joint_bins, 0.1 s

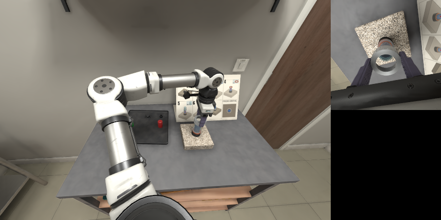R joints -21 112 85 108 68 87 -164, 614 -273 153, 1 -1 -100, 97 -23 1, 58. Torso joints 607. Base. Head -12 40. Camera 253 -17 558, 75 -16 -64, -21 -98 0

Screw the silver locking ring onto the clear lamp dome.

128 127 129 129 129 127 128 132 128 128 128 128 128 128
